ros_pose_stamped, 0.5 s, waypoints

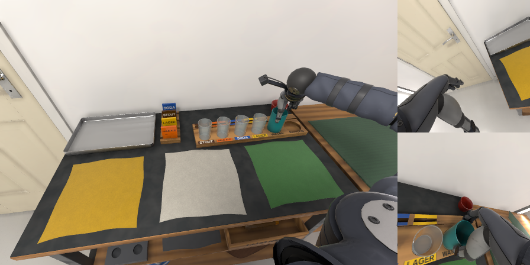R 462 -589 94, 0 0 -100, 58 -81 0, 52, tips 16 13 125, 24 80 126, 6 80 125, -10 43 56, -22 41 51. L 465 396 226, 0 0 -100, -100 0 0, 96, tips 15 12 123, 21 -106 124, 4 -106 125, -13 -107 122, -28 -104 102. Base. Head -29 43. Camera 123 -40 523, 64 -35 -68, -48 -88 0
right_pose: {position: {x: 0.4619, y: -0.5892, z: 0.0939}, orientation: {x: -0.952, y: -0.307, z: -0.001, w: 0.000}}
right_gripper: {position: 0.0517}
right_thumb: {thumb_x: 0.0157, thumb_y: 0.0132, thumb_z: 0.1245}
right_index: {index_x: 0.0239, index_y: 0.0800, index_z: 0.1256}
right_middle: {middle_x: 0.0064, middle_y: 0.0797, middle_z: 0.1251}
right_ring: {ring_x: -0.0102, ring_y: 0.0429, ring_z: 0.0558}
right_little: {little_x: -0.0218, little_y: 0.0415, little_z: 0.0507}
left_pose: {position: {x: 0.4648, y: 0.3957, z: 0.2259}, orientation: {x: 0.707, y: -0.707, z: 0.000, w: 0.000}}
left_gripper: {position: 0.0960}
left_thumb: {thumb_x: 0.0150, thumb_y: 0.0120, thumb_z: 0.1231}
left_index: {index_x: 0.0211, index_y: -0.1056, index_z: 0.1242}
left_middle: {middle_x: 0.0040, middle_y: -0.1062, middle_z: 0.1253}
left_ring: {ring_x: -0.0126, ring_y: -0.1069, ring_z: 0.1215}
left_little: {little_x: -0.0282, little_y: -0.1044, little_z: 0.1022}
base: {forward: 0.0000, left: 0.0000, turn_left: 0.000}
head: {pan: -0.501, tilt: 0.752}

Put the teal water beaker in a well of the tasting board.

right_pose: {position: {x: 0.4621, y: -0.5895, z: 0.0854}, orientation: {x: -0.952, y: -0.307, z: -0.001, w: 0.000}}
right_gripper: {position: 0.0371}
right_thumb: {thumb_x: 0.0167, thumb_y: 0.0252, thumb_z: 0.1235}
right_index: {index_x: 0.0227, index_y: 0.0737, index_z: 0.1245}
right_middle: {middle_x: 0.0063, middle_y: 0.0745, middle_z: 0.1242}
right_ring: {ring_x: -0.0103, ring_y: 0.0431, ring_z: 0.0555}
right_little: {little_x: -0.0213, little_y: 0.0415, little_z: 0.0507}
left_pose: {position: {x: 0.4648, y: 0.3958, z: 0.2259}, orientation: {x: 0.707, y: -0.707, z: 0.000, w: 0.000}}
head: {pan: -0.500, tilt: 0.752}
